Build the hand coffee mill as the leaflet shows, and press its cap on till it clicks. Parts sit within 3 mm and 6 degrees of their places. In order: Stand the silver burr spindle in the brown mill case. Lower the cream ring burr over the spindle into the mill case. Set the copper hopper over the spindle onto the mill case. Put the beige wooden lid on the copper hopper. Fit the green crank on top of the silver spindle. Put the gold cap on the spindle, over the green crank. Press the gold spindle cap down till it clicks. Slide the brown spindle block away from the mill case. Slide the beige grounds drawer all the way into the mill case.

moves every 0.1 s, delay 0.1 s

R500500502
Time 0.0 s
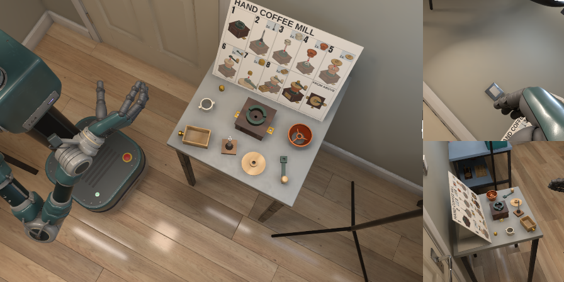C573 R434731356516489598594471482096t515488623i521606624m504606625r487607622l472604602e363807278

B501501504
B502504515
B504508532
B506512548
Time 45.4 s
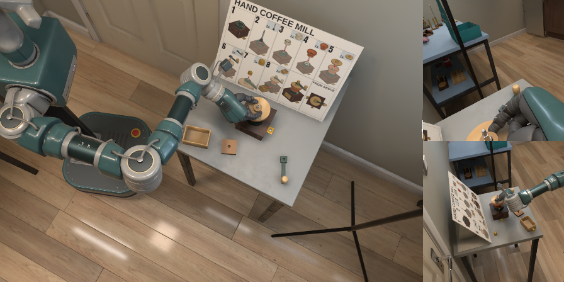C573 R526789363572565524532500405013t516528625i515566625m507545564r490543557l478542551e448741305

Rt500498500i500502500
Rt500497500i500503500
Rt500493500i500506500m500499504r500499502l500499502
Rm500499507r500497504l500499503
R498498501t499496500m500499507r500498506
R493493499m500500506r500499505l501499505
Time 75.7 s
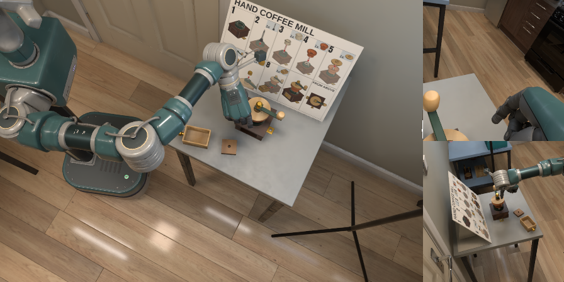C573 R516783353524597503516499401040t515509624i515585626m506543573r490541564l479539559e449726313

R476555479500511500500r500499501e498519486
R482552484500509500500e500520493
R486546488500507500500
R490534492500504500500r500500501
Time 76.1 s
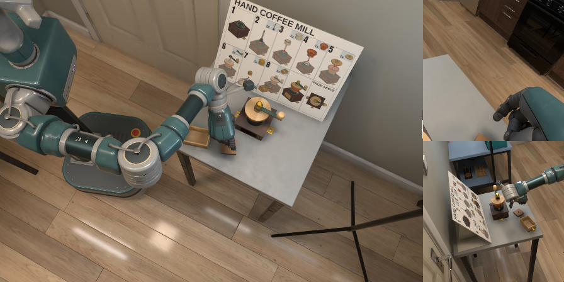C573 R507806343526597499499499400044t515506624i515587626m506543574r490540565l479539559e448736306

R493523495500503500500
R497511498
hold
hold
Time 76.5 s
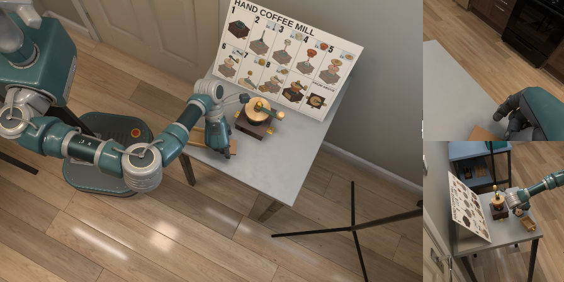C573 R504814341526597498495499400044t515506624i515587626m506543574r490540566l479539559e448740305

hold
R502505501500499501500t500502501
R504511501500499502500t501507500i501495500m500500499r500500499
R505514501t500502500i500499500m500500501r499500500
R504513501500500501500t500502500i500498500m500500501
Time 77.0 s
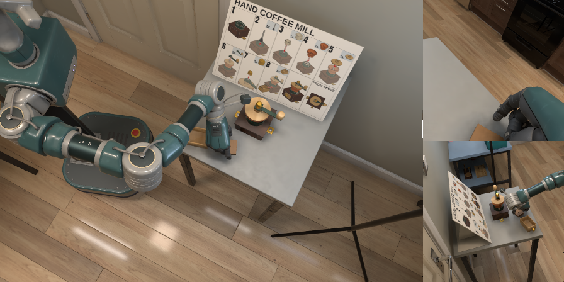C573 R505816341525597498496499400041t515509625i515586626m506543574r490540566l479539559e449741306

R502509501t500508500i500492500m500500498r500500498l500500499
Rt500504500i500496500m500501500r501500500l500500501
Rt500508500i500492500r500500501
R499500501t500503500i500495500m500500501r500500501l500500501
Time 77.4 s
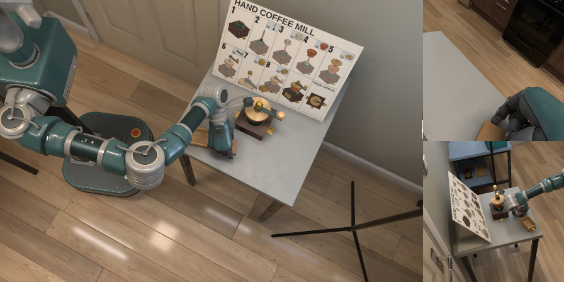C573 R507820341524597498496499400031t515515624i515579626m506544573r490540565l479539559e449743308

Rt500498500i500498500
Rt501505499i501494499r500500499l500500499
Rt501512498i501488498m500500497r500500497l501500497
Rt501518497i502484497
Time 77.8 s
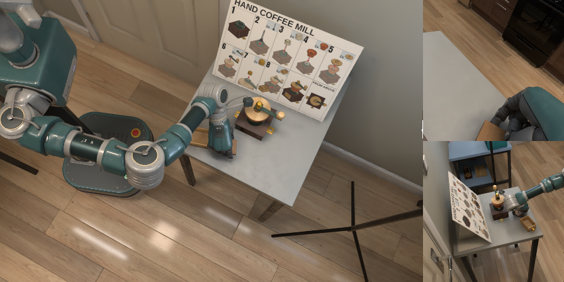C573 R507820341524597498496499400030t515515624i515577626m506544574r490540565l478539559e449744308

Rm500500497r500500497l501501497
Rt501519497i502482497m500500497r500500497l501500497
Rm500500497r500500497l501500498
R497499500m500500497r500500497l500500498
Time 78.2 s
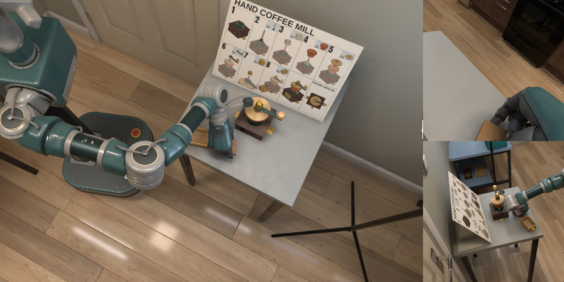C573 R507820341524597498496499400028t515517624i516576626m506544569r490540561l479539555e449744308

R492499498
R486499495m500500497r500501497l500500498
R482499493
R482499493m500500497l500501498
